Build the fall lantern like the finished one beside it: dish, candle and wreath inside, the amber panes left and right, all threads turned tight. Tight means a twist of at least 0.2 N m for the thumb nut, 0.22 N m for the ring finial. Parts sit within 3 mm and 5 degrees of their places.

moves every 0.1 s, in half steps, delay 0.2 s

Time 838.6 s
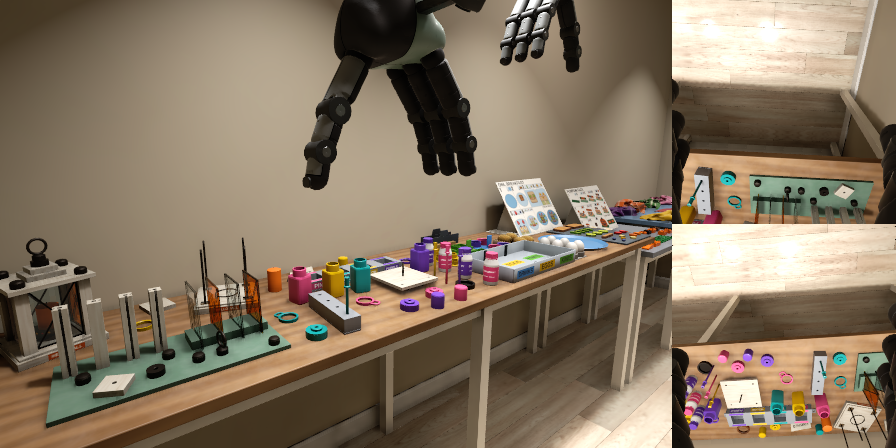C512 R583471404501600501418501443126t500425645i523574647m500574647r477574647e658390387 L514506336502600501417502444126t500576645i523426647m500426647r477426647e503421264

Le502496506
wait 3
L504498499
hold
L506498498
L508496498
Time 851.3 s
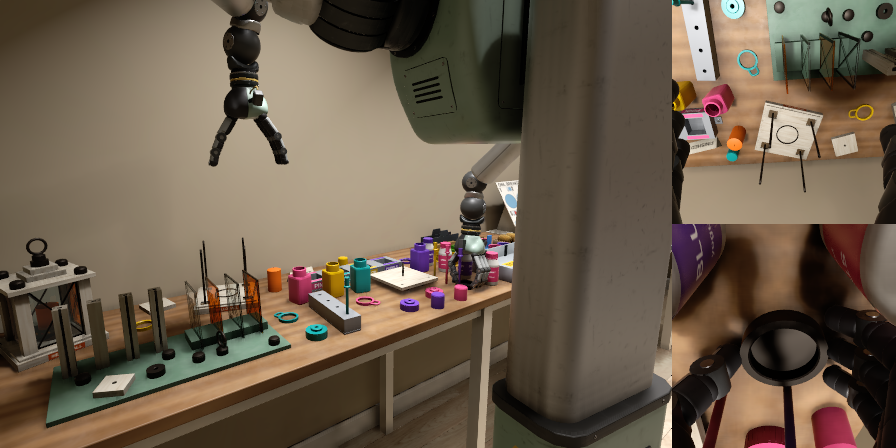C512 R600606539491599488570498429056t500463646i523534647m500536647r477534647e642478513 L452505461500600500410500456126t500576645i523426647m500426647r477426647e430419392

Rt500515497i500496499m500491499r500494499
R501492498i500495499r500495499
R504478499t500513497i500494499m500488498r500494499
R504464501m500487498r500493499
R504458501t500512498m500484498
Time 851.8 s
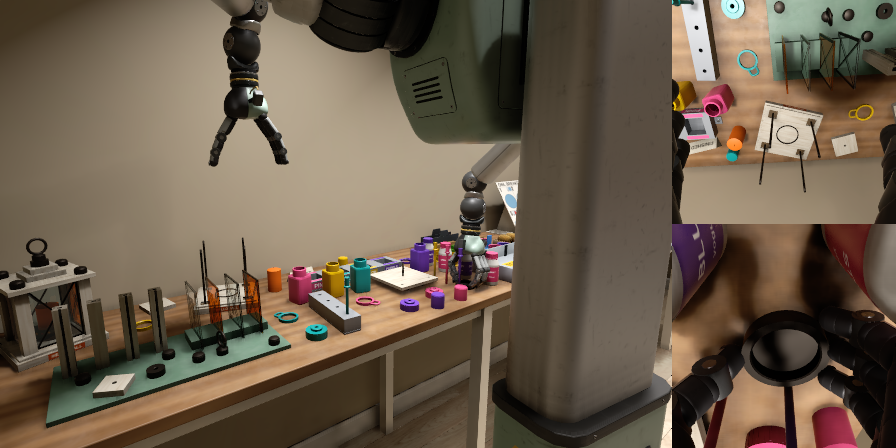C512 R600606539491599488571498429054t500466645i523529646m500537647r477529646e643476513 L452505461500600500410500456126t500576645i523426647m500426647r477426647e430419392

R504450501i500497500m500484497r500497500
R502442501
R502436501
R504434501
R504434501t500512498i500499500e516462498
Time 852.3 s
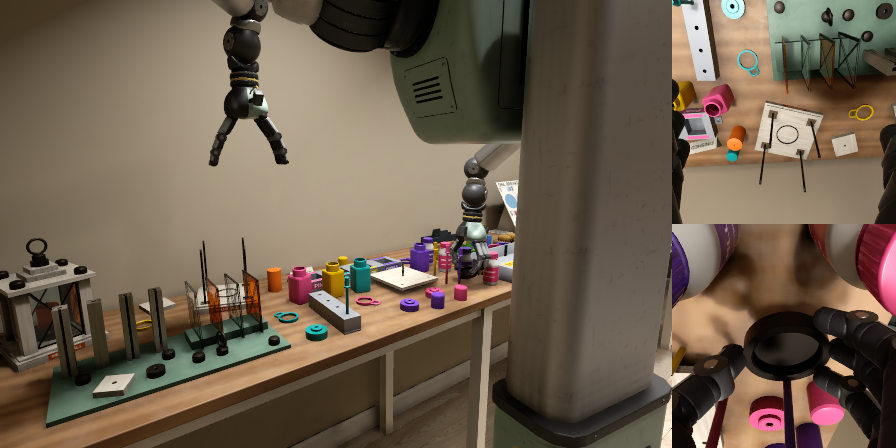C512 R601593540491599488571498429054t500466645i523527646m500537647r477527646e650468512 L452505461500600500410500456126t500576645i523426647m500426647r477426647e430419392

R504434501498500501500t500511498m500485498r500498500
R502432499
R502424499m500486498r500499500
R499430498t500510498
R501446498
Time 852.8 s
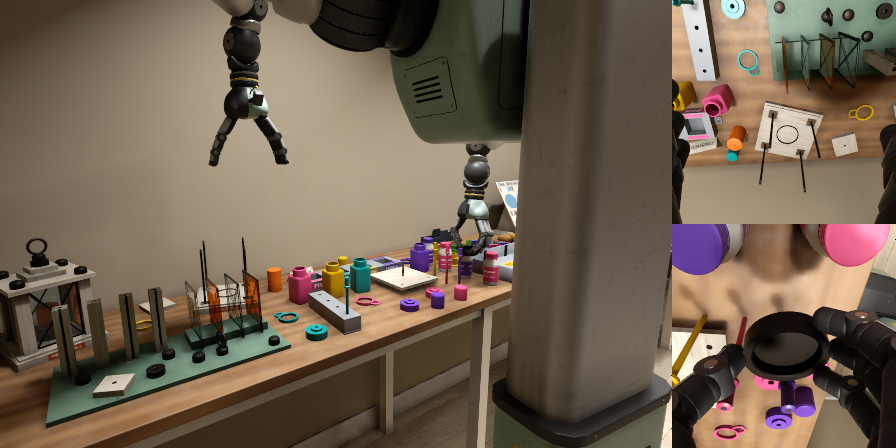C512 R602575541491599488570498429054t500466645i523527646m500537647r477527646e656459510 L452505461500600500410500456126t500576645i523426647m500426647r477426647e430419392

R499466498
R499480498
R499490498
hold
hold
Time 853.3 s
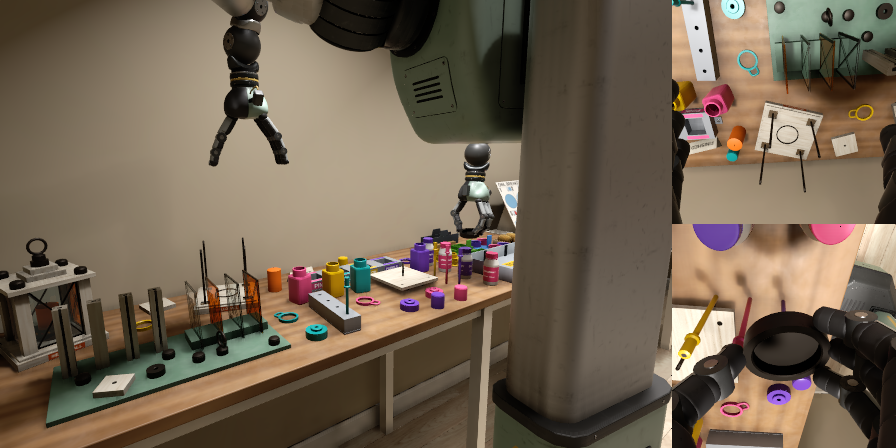C512 R602564541491599488571498429054t500466645i523527646m500537647r477527646e659455509 L452505461500600500410500456126t500576645i523426647m500426647r477426647e430419392

R483498482500502500500
R461498463498504501500
R438498444497506503500e479500514
R425498433497506503500
R416498425497506503500
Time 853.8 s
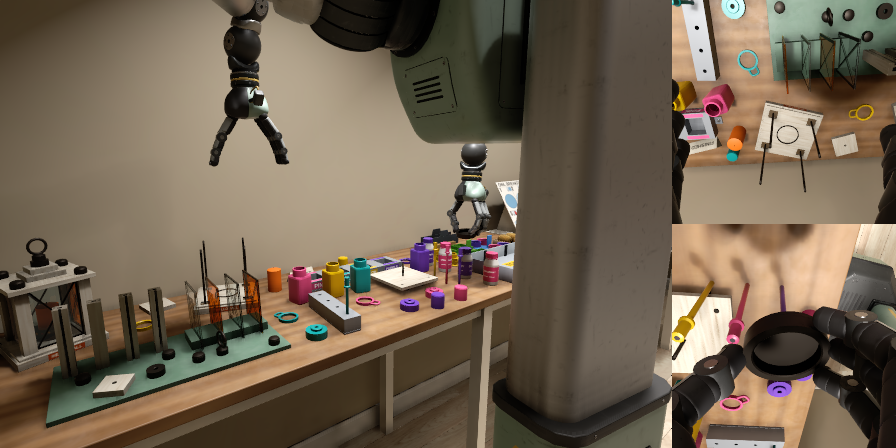C512 R594564535490599487569497427054t500466645i523527646m500537647r477527646e657456510 L452505461500600500410500456126t500576645i523426647m500426647r477426647e430419392

R413498421497506503500
R416498423497508503500
R416498423497508503500e446512522
R416502425497508503500e440512522
R414506425497506503500e427514523
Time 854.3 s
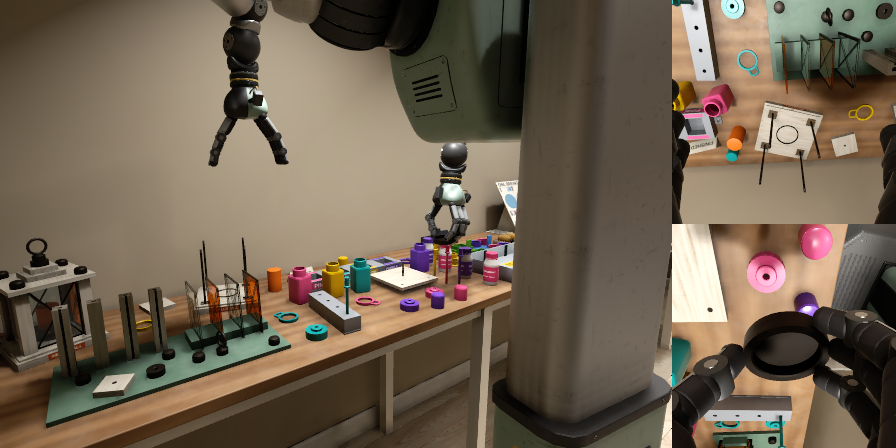C512 R571564515486598485564497423054t500466645i523527646m500537647r477527646e646459515 L452505461500600500410500456126t500576645i523426647m500426647r477426647e430419392

R417518427497506503500e426524519
R420530430
R423544435498502501500
R427558441
R430564444
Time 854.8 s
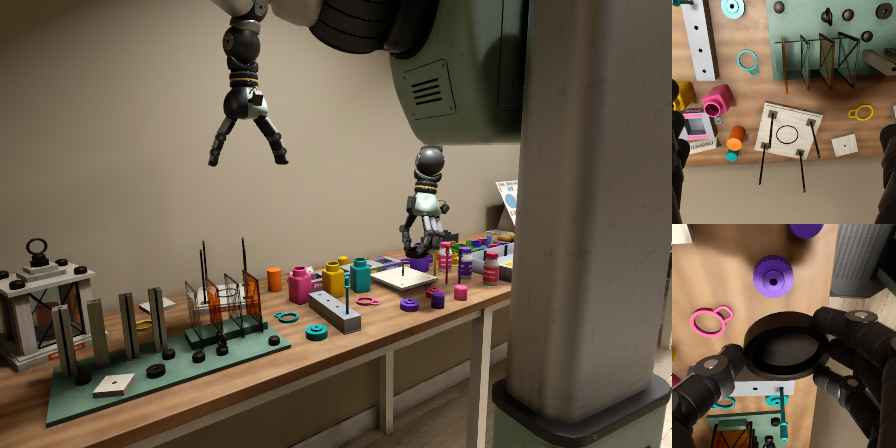C512 R549571496484597483560496420054t500466645i523527646m500537647r477527646e625466519 L452505461500600500410500456126t500576645i523426647m500426647r477426647e430419392

R434568445
R447570456
R463570468
R481572482
R494570493e477538481
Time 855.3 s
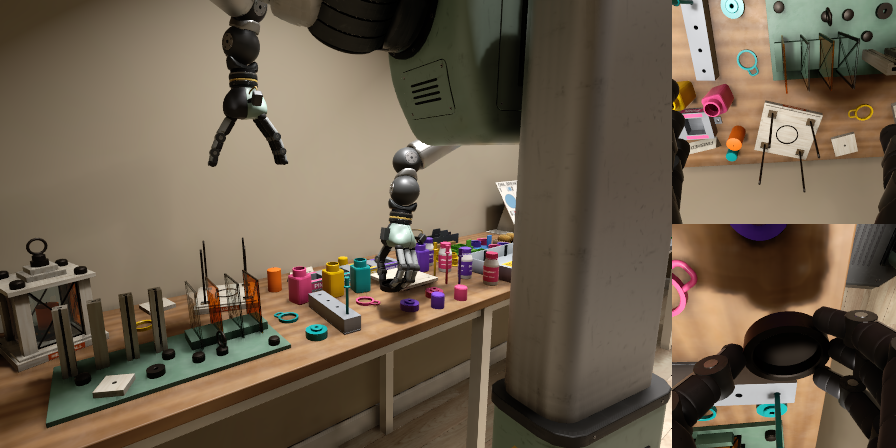C512 R532590483484597483560495420054t500466645i523527646m500537647r477527646e605482516 L452505461500600500410500456126t500576645i523426647m500426647r477426647e430419392

R502558499
R502542501
R504530499
R501520498
R502510499
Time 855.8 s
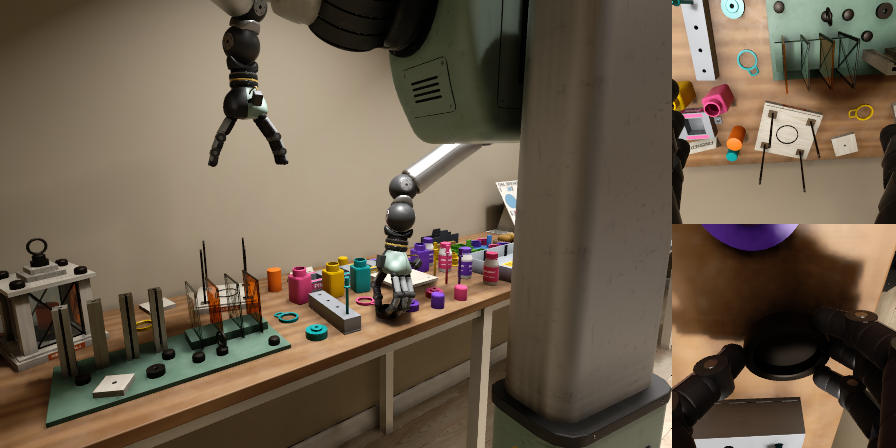C512 R531604482484597483560495420054t500466645i523527646m500537647r477527646e601490512 L452505461500600500410500456126t500576645i523426647m500426647r477426647e430419392

hold
hold
hold
Rt500505500i500499500m500493499
Rt500499500i500501500m500499500r500499500
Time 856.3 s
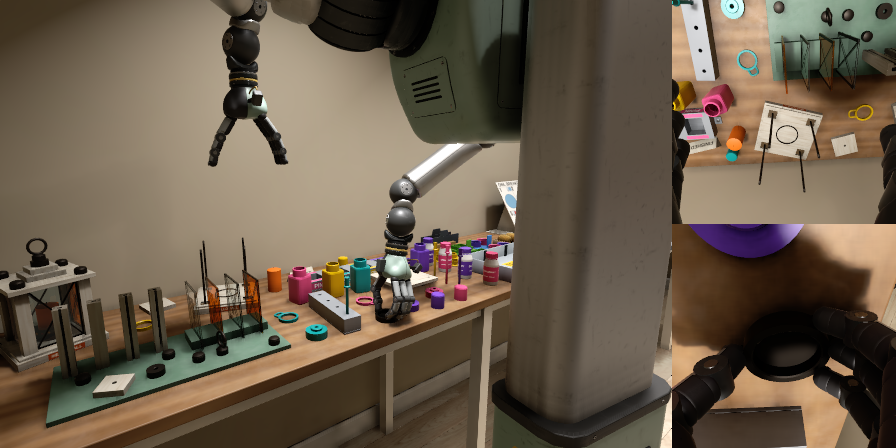C512 R531606482484597483560496420054t500466645i523527646m500537647r477527646e601491512 L452505461500600500410500456126t500576645i523426647m500426647r477426647e430419392

Rm500501500r500501500
hold
Rt500499500i500502500m500501500r500502500
Rm500501500r500503500
Rt500495500i500506500m500505500r500507500
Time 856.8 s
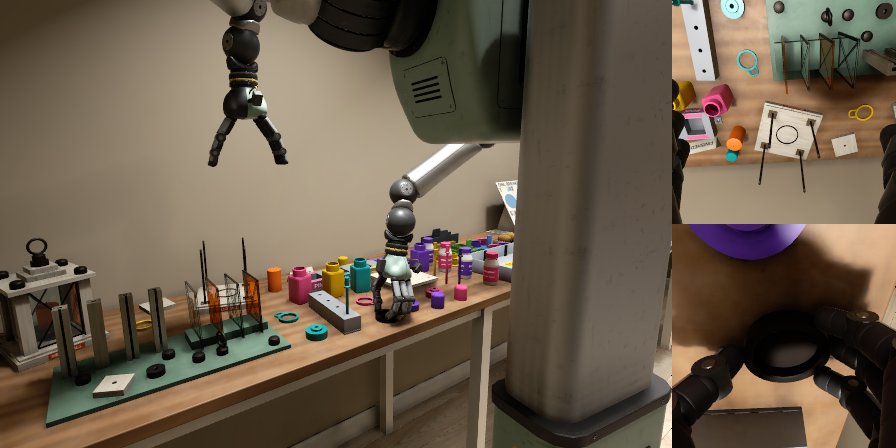C512 R531606482484597483560496420057t500464645i523528646m500539647r477528646e601491512 L452505461500600500410500456126t500576645i523426647m500426647r477426647e430419392

Rt500492500i500512501m500508500r500516501
Rt500489500i500515501m500510500r500516501
Ri500513500m500508499
Ri500510500m500504499
Ri500505500m500500499
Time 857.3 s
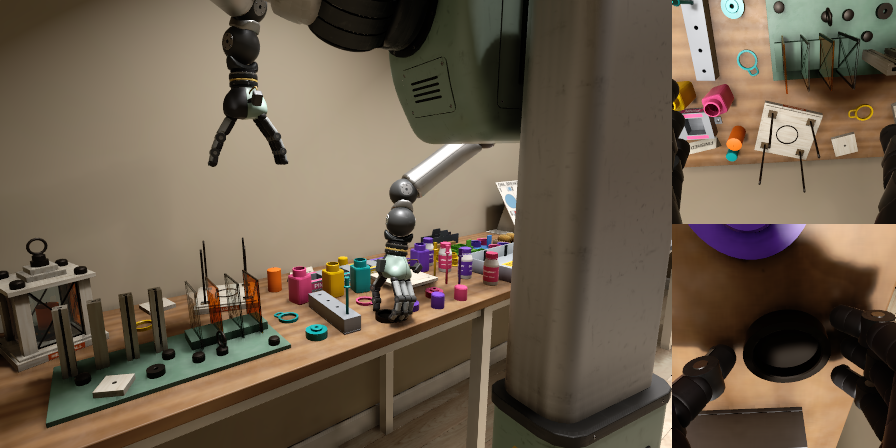C512 R531606482484597483560496420076t500455645i523542647m500548647r477544647e601491512 L452505461500600500410500456126t500576645i523426647m500426647r477426647e430419392

R501500496507502496500i500502500m500498500
R498502492515506486500m500497500
R496502491519510478500
R494502491521510478500
R496500493518508483500
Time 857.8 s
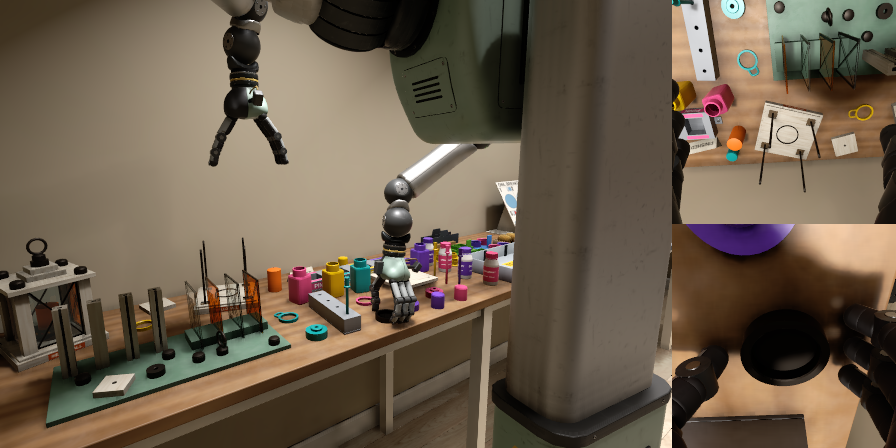C512 R531606481492599492556498417077t500453645i523546647m500547647r477545647e593491510 L452505461500600500410500456126t500576645i523426647m500426647r477426647e430419392

hold
hold
hold
hold
hold
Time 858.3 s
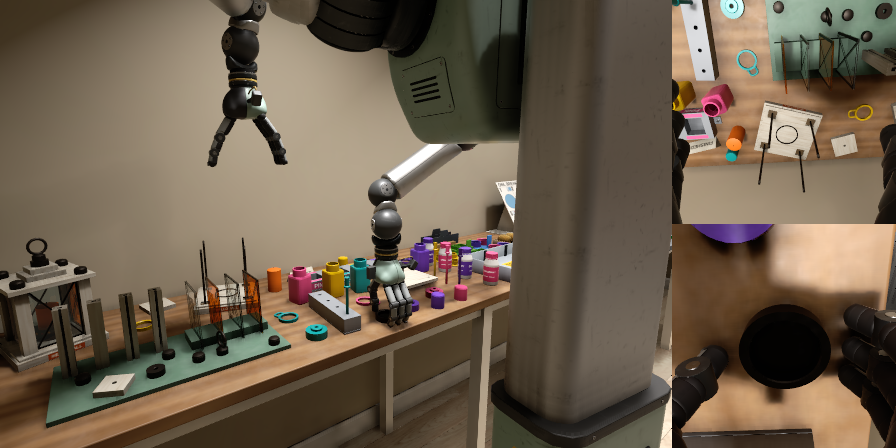C512 R530607481500600500553500415077t500453645i523546647m500547647r477545647e586492507 L452505461500600500410500456126t500576645i523426647m500426647r477426647e430419392

Rt500501500i500498500m500498500r500499500
Rt500504500i500495500m500495500r500495500
Rt500508500i500491500m500492500r500492500
Rt500511500i500489500m500489500r500489500
Rt500511500i500488500m500488500r500489500
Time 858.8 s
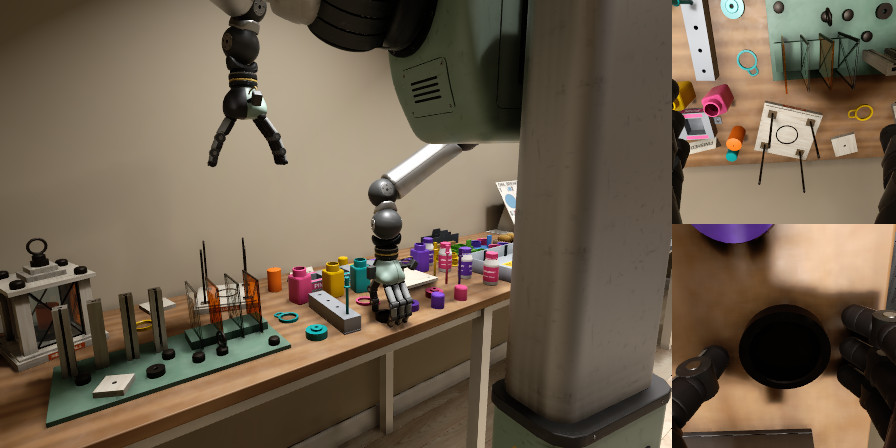C512 R530607481500600500553500415070t500455645i523542647m500543647r477542647e586492507 L452505461500600500410500456126t500576645i523426647m500426647r477426647e430419392

Rt500510500i500495500m500495500r500495500
Rt500501500i500495500m500499500r500495500
Rt500504499i500499499m500497499r500499499
Rt500508498i500497499m500493499r500496499
Rt500513497i500496499m500491499r500495499
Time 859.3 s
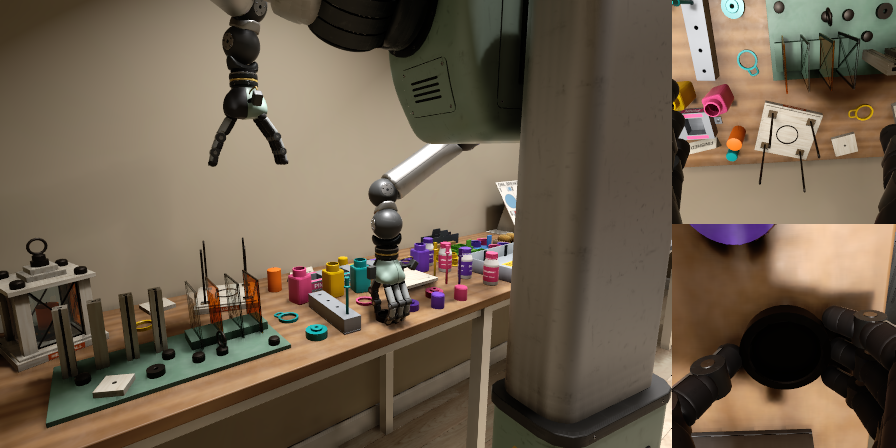C512 R530607481500600500553500415057t500463645i523532646m500537647r477532647e586492507 L452505461500600500410500456126t500576645i523426647m500426647r477426647e430419392

R502494499
R502474499t500513497i500494499m500488498r500495499
R502448499t500512498i500493499m500486498
R502424499
R504412499e502448522
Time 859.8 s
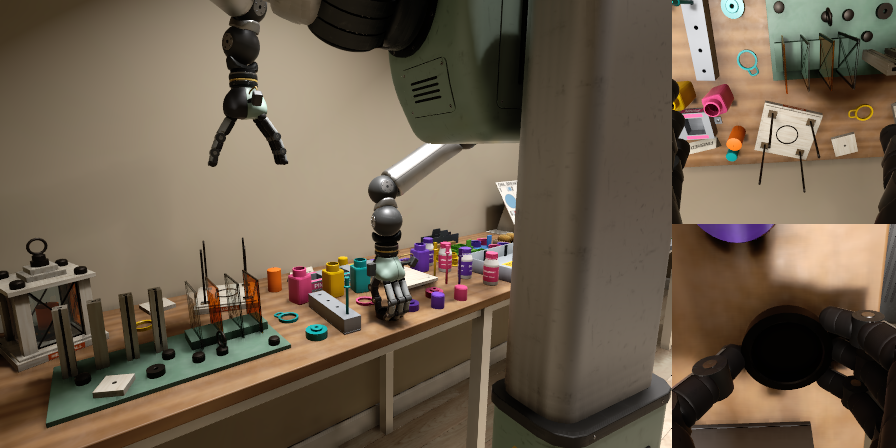C512 R530601481500600500553500415054t500465644i523531646m500537647r477529646e587489508 L452505461500600500410500456126t500576645i523426647m500426647r477426647e430419392

R505410503
R509408510499504498500
R516402529499518498500
R525402547499534498500e536420528
R530402560500542500500e542408526
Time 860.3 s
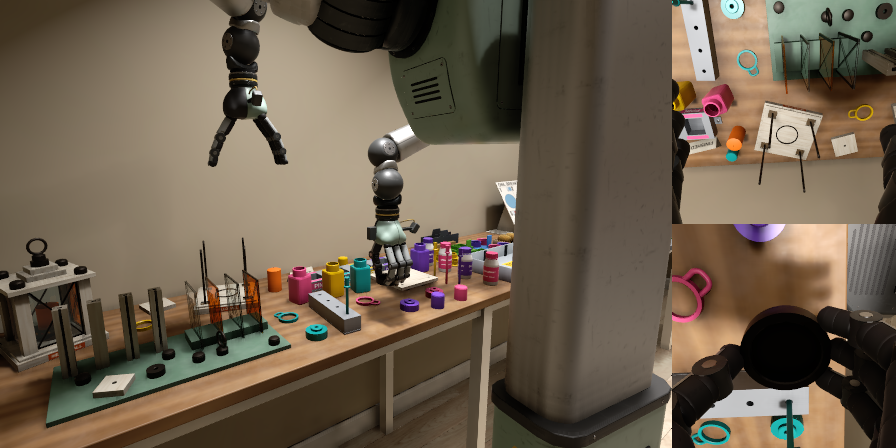C512 R531577484500600500548500413054t500465645i523530646m500536647r477528646e591475515 L452505461500600500410500456126t500576645i523426647m500426647r477426647e430419392

R534402568500544500500e547400521
R534404568498544501500e554414515 Le501498504
R533402570500544500500e553410507
R534404568499544498500e549402500
R534406568499542498500e544414493
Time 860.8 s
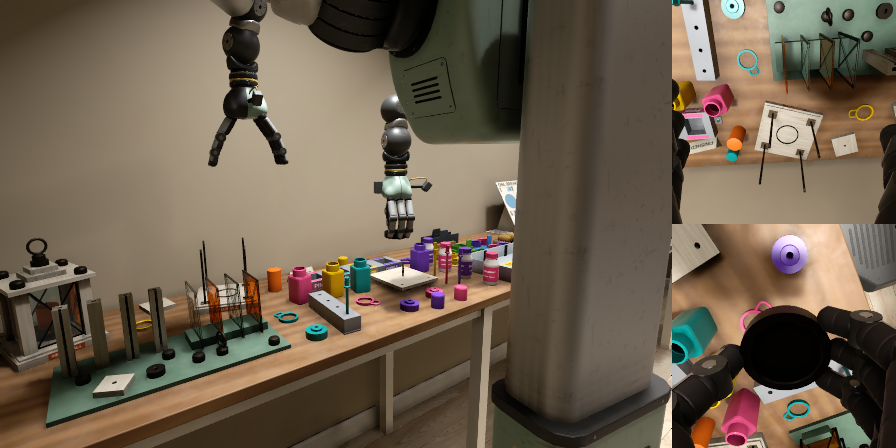C512 R540551502499600500510500400054t500465645i523530646m500536647r477528646e605450520 L452505461500600500410500456126t500576645i523426647m500426647r477426647e430419392

R532406568500542500500e546420488
R530416560500538500500e540432486
R525428549500532500500e528452487
R519450534500522500500e518474491
R511474518500512500500
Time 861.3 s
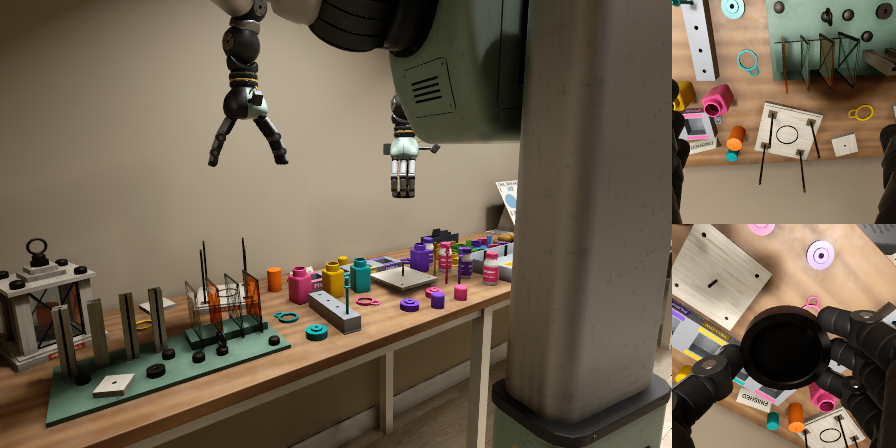C512 R547528519500600500474500403054t500465645i523530646m500536647r477528646e617430517 L452505461500600500410500456126t500576645i523426647m500426647r477426647e430419392

hold
hold
hold
R501498498
hold
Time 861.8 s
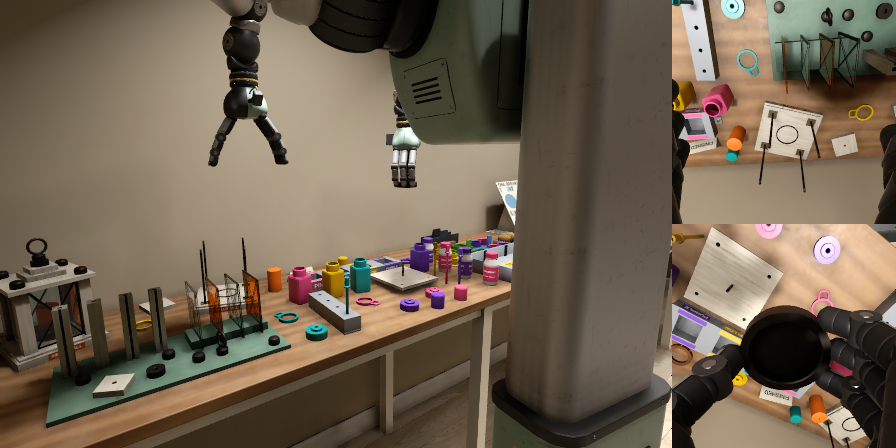C512 R548525522500600500469500405054t500465645i523530646m500536647r477528646e619428516 L452505461500600500410500456126t500576645i523426647m500426647r477426647e430419392

hold
R504498499
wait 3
B502500503
B509502512
B518504526
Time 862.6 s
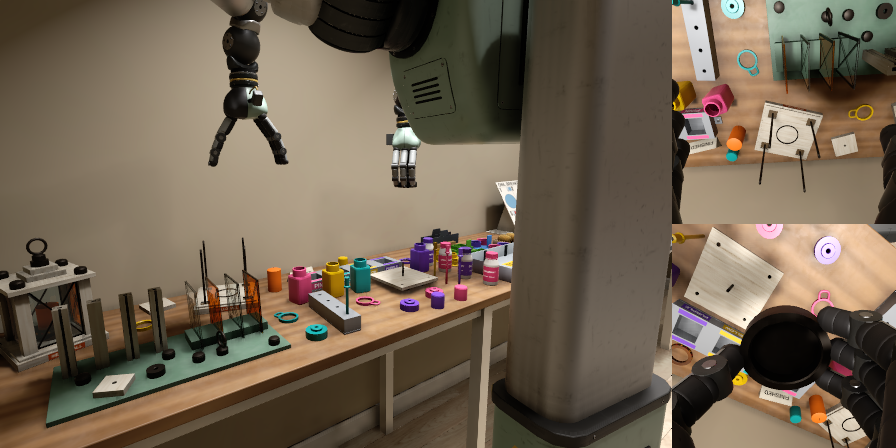C512 R549525522500600500469500405054t500465645i523530646m500536647r477528646e618428517 L452505461500600500410500456126t500576645i523426647m500426647r477426647e430419392

B527507539
B535509550
B543511559
B547512566
B547513568
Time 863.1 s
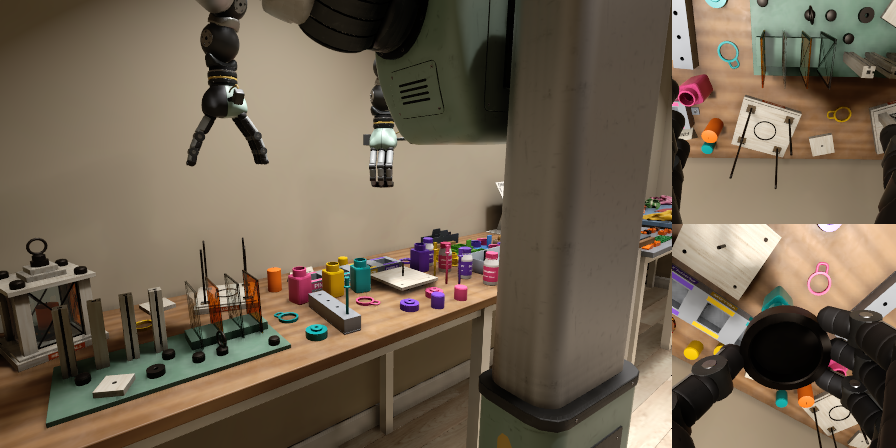C512 R523525528500600500482500402054t500465645i523530646m500536647r477528646e587428535 L436505455500600500417500444126t500576645i523426647m500426647r477426647e421419383

B548514570
B546513566
B542511561
B537509554
B530507543
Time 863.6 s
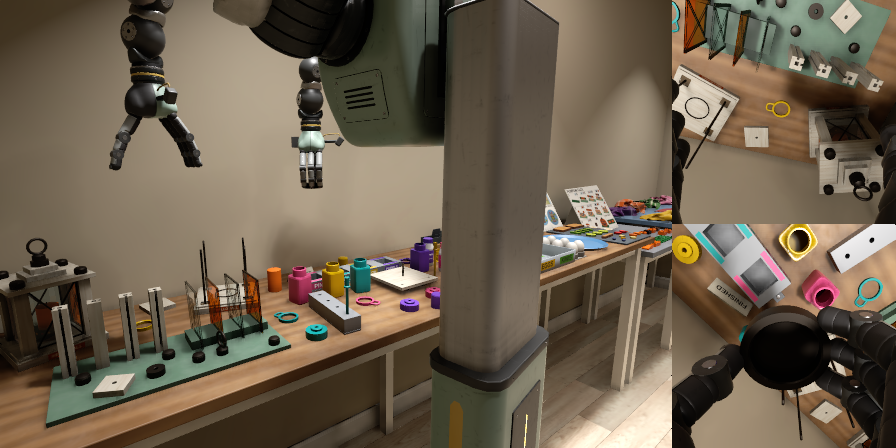C512 R471525531500600500507500400054t500465645i523530646m500536647r477528646e534428553 L405505438500600500433500426126t500576645i523426647m500426647r477426647e410419364

R508498500 B522505531
B512503518
hold
hold
hold
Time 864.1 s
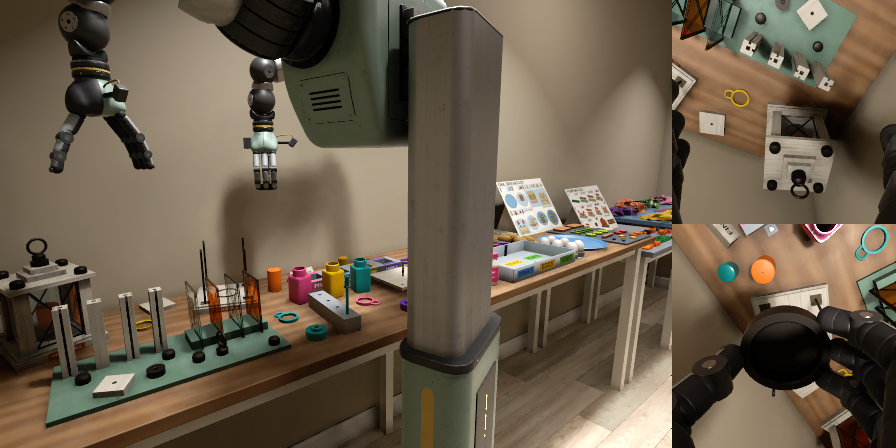C512 R446525527500600500519500402054t500465645i523530646m500536647r477528646e511428556 L391506427500600500443500418126t500576645i523426647m500426647r477426647e407419355

hold
hold
hold
hold
hold
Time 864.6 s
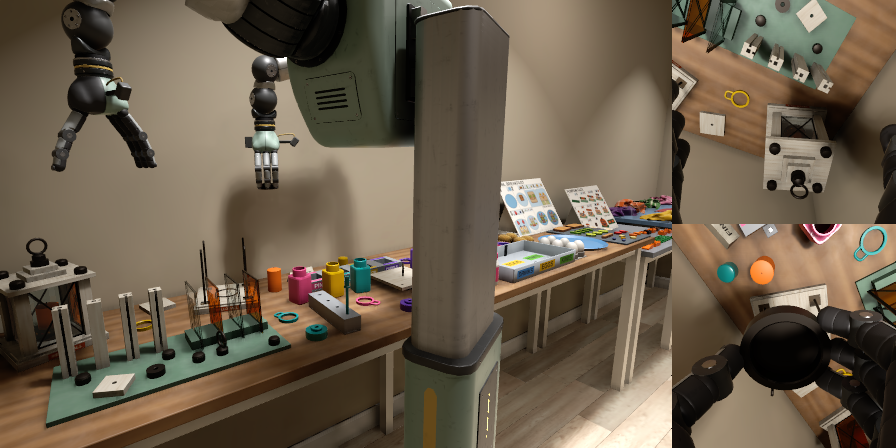C512 R448525527500600500519500402054t500465645i523530646m500536647r477528646e511428556 L393505427500600500443500418126t500576645i523426647m500426647r477426647e407419356

hold
hold
R486518495500498500500
R464540491500496500500
R442562484500494500500
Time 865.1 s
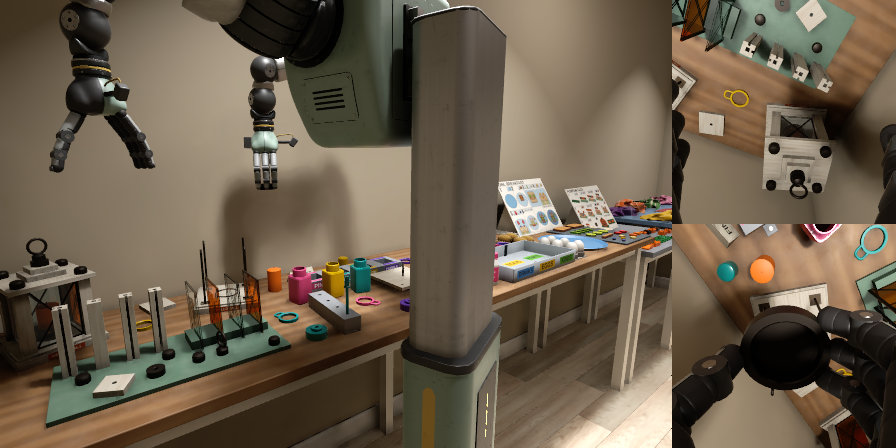C512 R447525527500600500519500402054t500465645i523530646m500536647r477528646e510429556 L393505427500600500443500418126t500576645i523426647m500426647r477426647e407419356

R428576479501494502500
R425584474501492502500
R425586474501492502500
R426586476502492501500e419558436
R430586479502492501500e427560434
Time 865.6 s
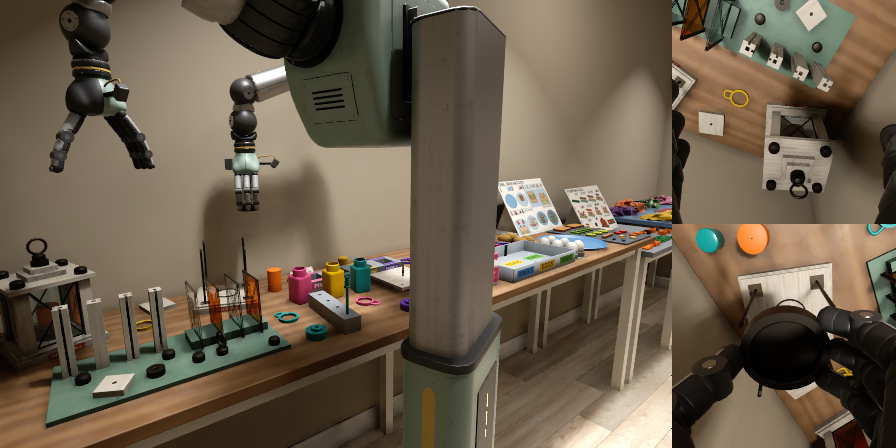C512 R430544522500600500525500403054t500465645i523530646m500536647r477528646e490442546 L392505427500600500443500418126t500576645i523426647m500426647r477426647e407419356

R448584485501494502500e445560446
R473584491
R491588498
R501588502
R505586503
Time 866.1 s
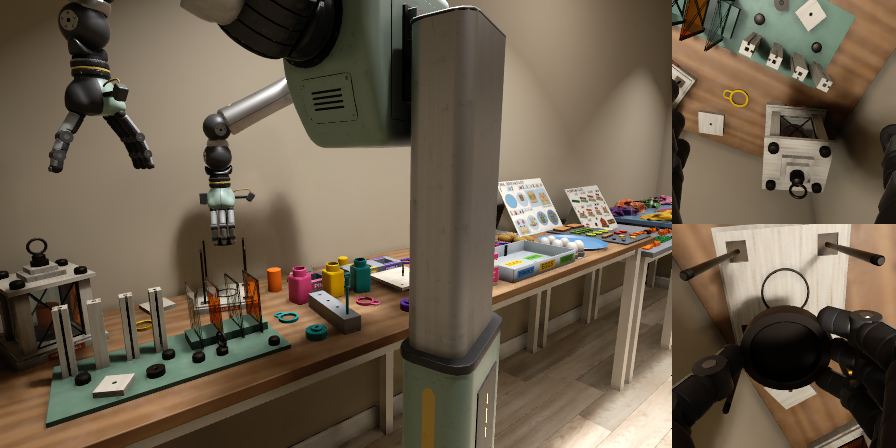C512 R415568517500600500529500404054t500465645i523530646m500536647r477528646e477458533 L392505427500600500443500418126t500576645i523426647m500426647r477426647e407419356

R504584501
R502566499
R502544499
R502526501
R504512501501500502500
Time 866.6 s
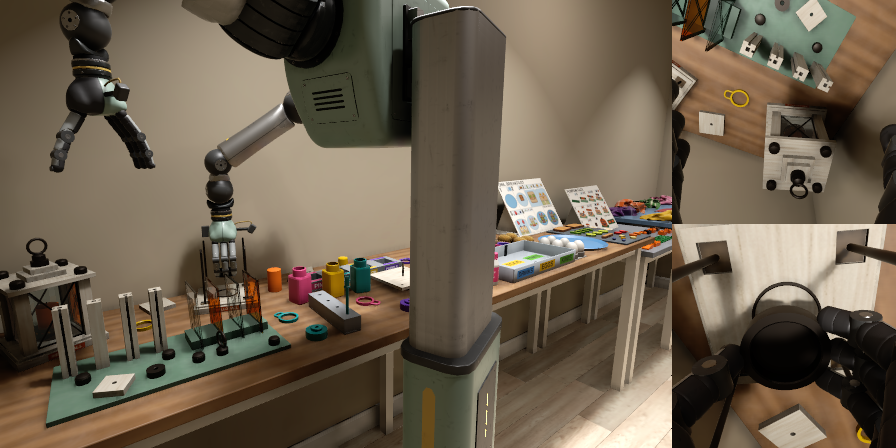C512 R415590517500600500529500404054t500465645i523530646m500536647r477528646e475473527 L392505427500600500443500418126t500576645i523426647m500426647r477426647e407419356

hold
R504498501
hold
hold
R503512497
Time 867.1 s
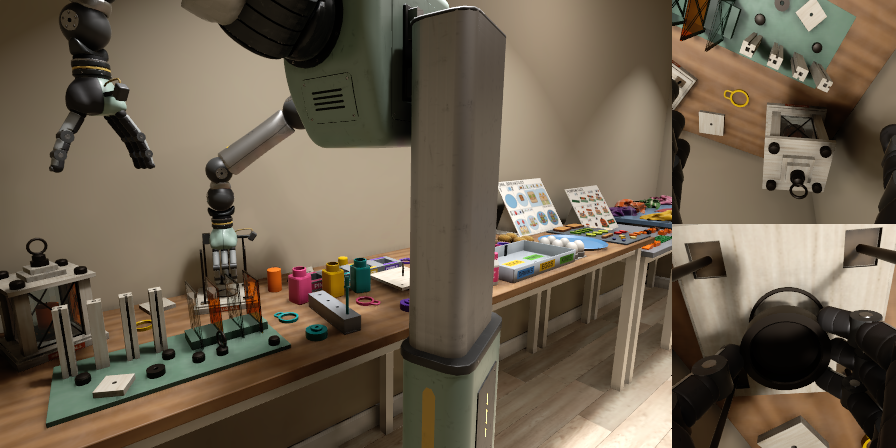C512 R415592517500600500529500404054t500465645i523530646m500536647r477528646e476474526 L393505427500600500443500418126t500576645i523426647m500426647r477426647e407419356

R502526493
R503534495
R501530498
R502522501e501534481
R504516501e502530485
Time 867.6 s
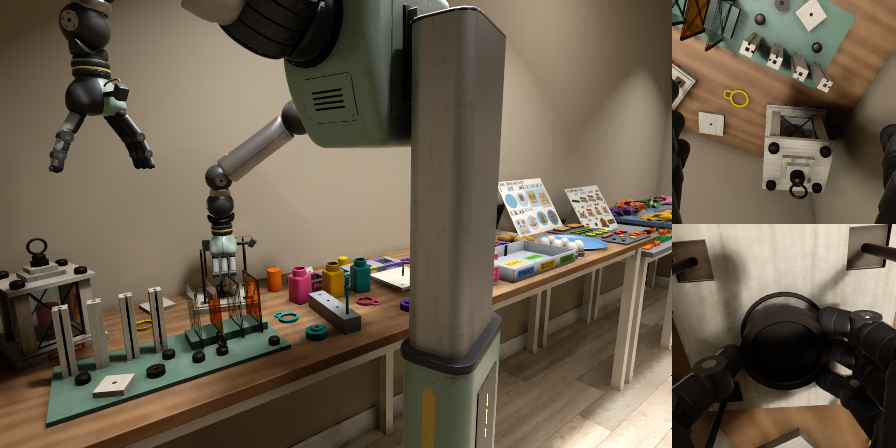C512 R415599516500600500529500404054t500465645i523530646m500536647r477528646e475480522 L392505427500600500443500418126t500576645i523426647m500426647r477426647e407419356

R506508500e501518489 L504498501
R504500499
hold
hold
Rt500506499i500498500m500494499r500499500
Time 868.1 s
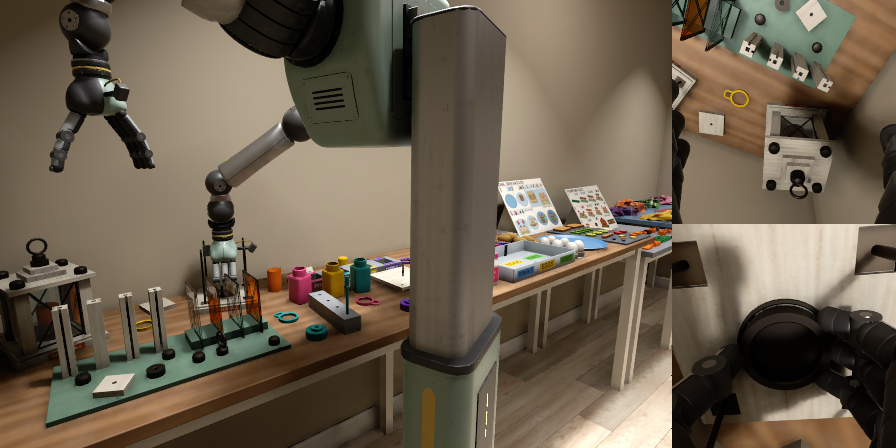C512 R415601516500600500529500404054t500465645i523529646m500536647r477528646e476483521 L392505427500600500443500418126t500576645i523426647m500426647r477426647e407419356

Rt500501500i500500501m500500501r500501500
Rt500499500i500501500m500501500
Ri500501500m500501500r500501500
Rt500499500i500502500m500501500r500501500
Ri500502500m500501500r500502500
Rt500495500i500507500m500505500r500506500
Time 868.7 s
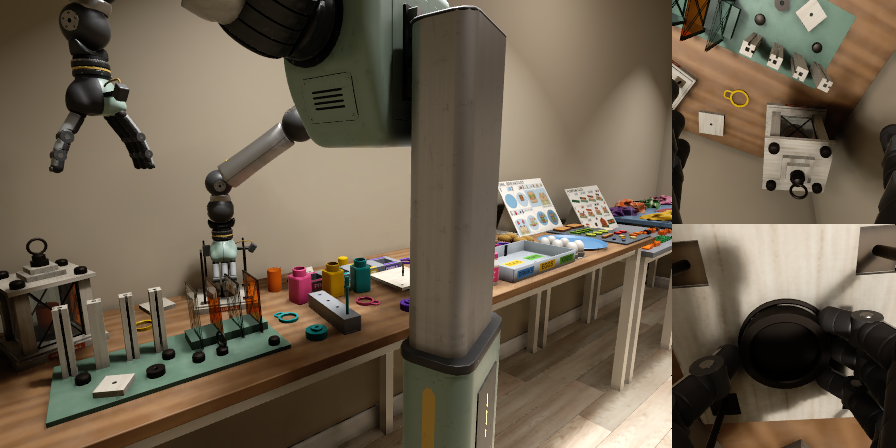C512 R415601517500600500529500404058t500463645i523530646m500538647r477529646e476483521 L392505427500600500443500418126t500576645i523426647m500426647r477426647e407419356

Rt500491500i500514501m500508500r500515501
Ri500514501r500518501
Rt500495500i500509501r500511501
Ri500503500m500501499r500504500
Rm500499499r500499500
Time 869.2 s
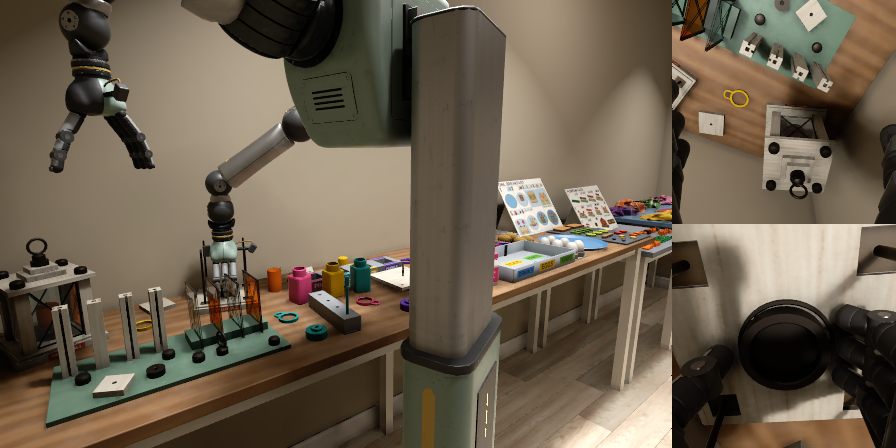C512 R415602516500600500529500404072t500455645i523544647m500545647r477545647e476483521 L392505427500600500443500418126t500576645i523426647m500426647r477426647e407419356

R504484501
R504462501
R504438501
R504416501
R504404501
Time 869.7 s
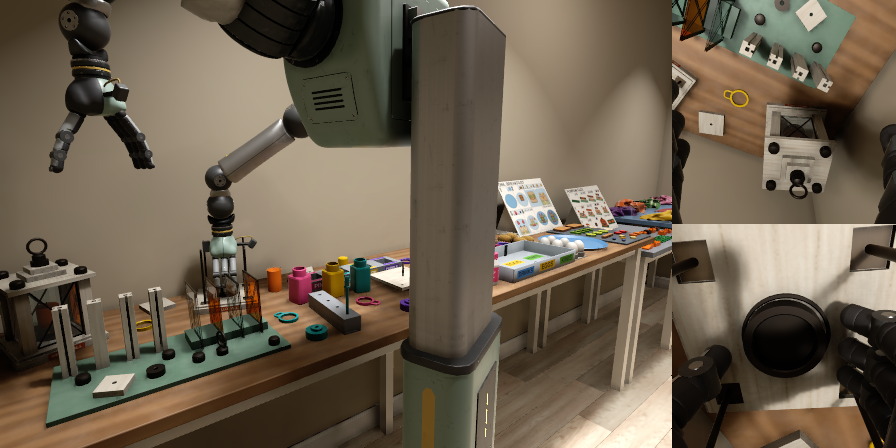C512 R415594516499600500529500404071t500455645i523544647m500544646r477544647e476478526 L392505427500600500443500418126t500576645i523426647m500426647r477426647e407419356

R504402499
R504404499
R504406499
R497412490499498498500e494444502
R488430470499494498500
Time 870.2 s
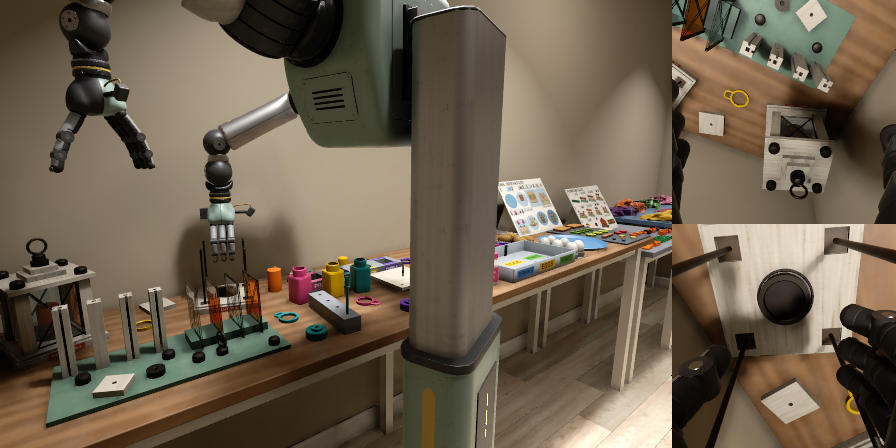C512 R415569517499600501529501404071t500455645i523544647m500544646r477544647e479461535 L392505427500600500443500418126t500576645i523426647m500426647r477426647e407419356

R478454448500488500500
R467480428500486500500
R468500432500486500500
R476502448500488500500
R489502472500492500500
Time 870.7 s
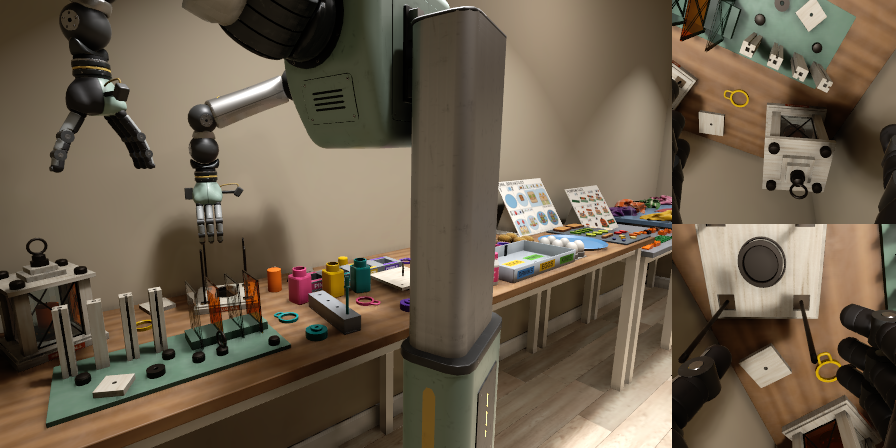C512 R408559503500600500539500408071t500455645i523544647m500544646r477544647e473456526 L392505427500600500443500418126t500576645i523426647m500426647r477426647e407419356

R497500488
R503500495
hold
hold
hold
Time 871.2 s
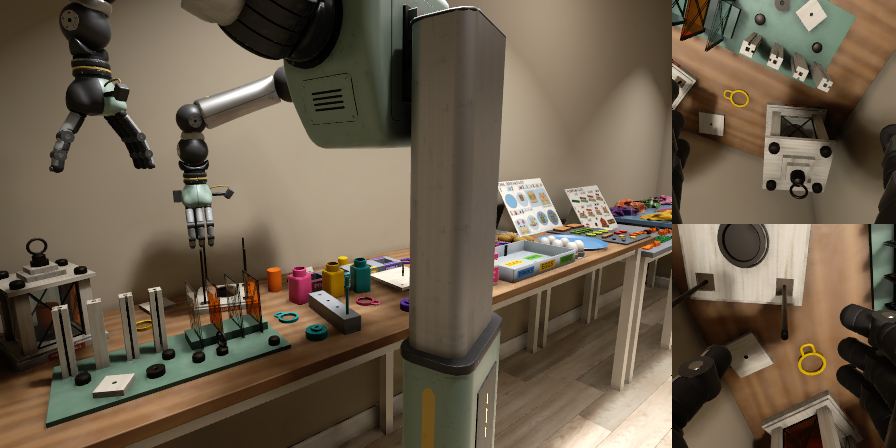C512 R406559499500600500542500409071t500455645i523544647m500544646r477544647e471456522 L393505427500600500443500418126t500576645i523426647m500426647r477426647e407419356

R502512499t500502500i500498500m500498500r500498500
R502528499t500505500i500495500m500494500r500495500
R502538499t500509500i500491500m500491500r500492500
R502538499t500511500i500489500m500489500r500489500
R504536501t500512500i500488500m500488500r500488500
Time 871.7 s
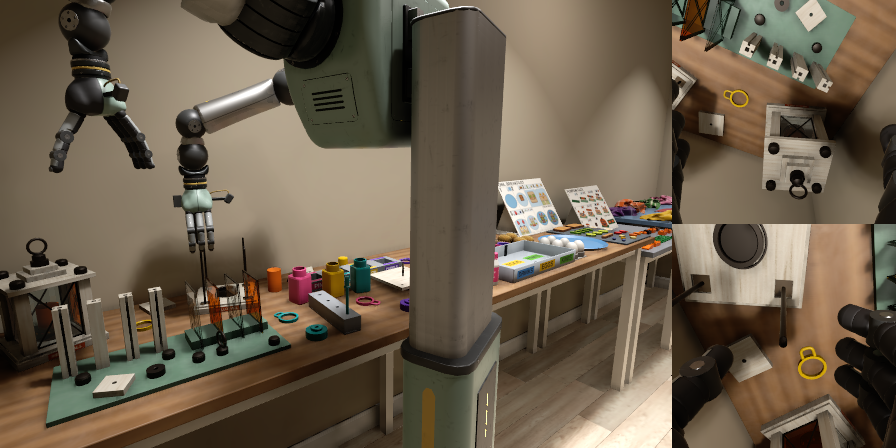C512 R406564498500600500542500409064t500458645i523540647m500539646r477540647e470460520 L392505427500600500443500418126t500576645i523426647m500426647r477426647e407419356

R504532501t500512500i500488500m500488500r500488500
R504532499t500512500i500488500m500488500r500488500
R504532499i500492500m500493500r500492500
R502532499t500509498i500496499m500496499r500495499
R502532501t500501500i500499500m500499500r500499500
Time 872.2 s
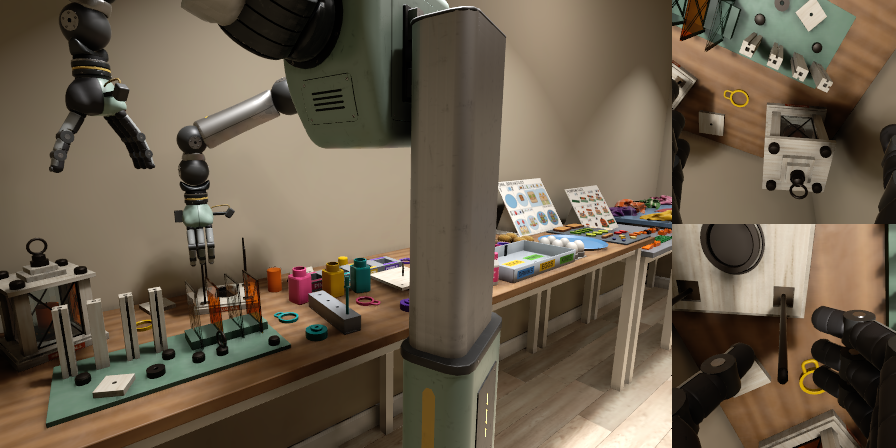C512 R406574498500600500542500409032t500474645i523524647m500523646r477524647e469466517 L392505427500600500443500418126t500576645i523426647m500426647r477426647e407419356

R504532501t500503500i500497500m500497500r500496500
R504532501t500506499i500497500m500498500r500497500
R504530499t500518493i500491497m500491497r500490497
R504524501t500501500i500498500m500499500r500498500
R504514501t500504499i500497500m500498500r500497499
